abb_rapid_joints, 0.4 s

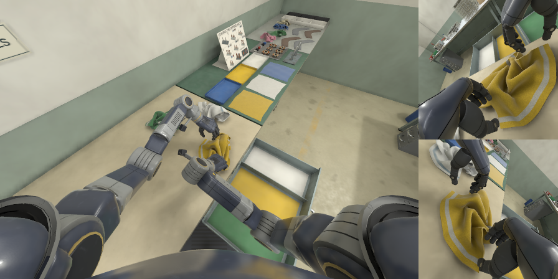R joints -33 13 -22 96 -34 -108 84, 379 -19 867, 0 0 -100, 76 -65 0, 39, tips 15 19 124, 21 74 126, 4 74 125, -12 75 121, -27 77 110. L joints -1 53 -27 40 58 -84 -92, 567 5 869, 8 -2 -100, 27 96 0, 39, tips 15 -19 124, 21 -74 125, 4 -74 125, -13 -75 122, -28 -77 109. Torso joints 638. Base. Head 0 54. Camera 106 1 1489, 58 0 -81, 0 -100 0
T_ROB_R: MoveAbsJ [-33.4,13.2,-21.6,95.8,-34.3,-108.3,84.2], vmax, fine, tool0;
T_ROB_R: g_MoveTo 39.2;
T_ROB_R: Set_thumb [15.2,19.5,124.2];
T_ROB_R: Set_index [20.8,73.6,125.6];
T_ROB_R: Set_middle [3.6,73.8,125.5];
T_ROB_R: Set_ring [-12.1,75.1,121.2];
T_ROB_R: Set_little [-27.3,76.6,109.6];
T_ROB_L: MoveAbsJ [-1.2,52.9,-27.1,39.7,58.2,-84.0,-91.6], vmax, fine, tool0;
T_ROB_L: g_MoveTo 39.3;
T_ROB_L: Set_thumb [15.0,-19.4,124.4];
T_ROB_L: Set_index [20.8,-73.7,125.5];
T_ROB_L: Set_middle [3.9,-73.6,125.1];
T_ROB_L: Set_ring [-12.5,-74.9,121.6];
T_ROB_L: Set_little [-27.6,-76.6,109.2];
Set_torso [638.3];
Set_base [0.0,0.0,0.0];
Set_head [0.0,54.4];

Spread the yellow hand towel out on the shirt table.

T_ROB_R: MoveAbsJ [-33.0,12.0,-21.4,94.4,-34.3,-105.9,85.2], vmax, fine, tool0;
T_ROB_R: g_MoveTo 39.4;
T_ROB_R: Set_thumb [15.3,19.1,124.1];
T_ROB_R: Set_index [20.9,73.0,125.6];
T_ROB_R: Set_middle [3.6,73.7,125.5];
T_ROB_R: Set_ring [-12.1,75.0,121.2];
T_ROB_R: Set_little [-27.3,76.4,109.6];
T_ROB_L: MoveAbsJ [-2.0,52.7,-26.9,36.7,58.3,-81.9,-93.6], vmax, fine, tool0;
T_ROB_L: Set_thumb [15.1,-19.3,124.4];
T_ROB_L: Set_index [21.2,-73.5,125.5];
T_ROB_L: Set_middle [3.9,-74.1,125.1];
T_ROB_L: Set_ring [-12.6,-74.5,121.6];
T_ROB_L: Set_little [-27.5,-76.4,109.2];
Set_base [-0.1,-0.1,0.0];
Set_head [0.1,54.4];
